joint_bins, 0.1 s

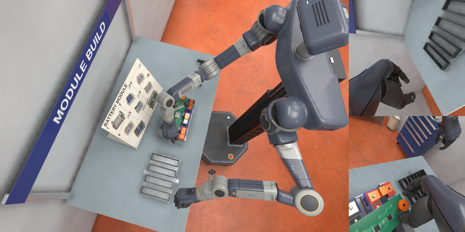R joints -25 54 -24 41 53 -78 -68, 471 190 135, 1 0 -100, -28 96 -1, 38, tips 15 20 124, 24 73 125, 6 73 125, -10 40 66, -21 39 60. L joints 103 80 -111 102 34 -32 3, 420 539 193, 15 58 -80, -97 26 0, 13, tips 16 -27 125, 15 -66 125, 6 -43 74, -10 -40 66, -21 -39 60. Torso joints 729. Base. Camera 510 481 1244, -4 -33 -94, -100 -3 5

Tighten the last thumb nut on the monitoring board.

128 128 128 128 128 128 128 101 128 128 128 128 128 128 128 128 128 128 128 128 128 128 128 128 128 128 128 128 128 128 35 128 128 128 128 128 128 128 128 128 128 128 128 128 128 128 128 128 128 128
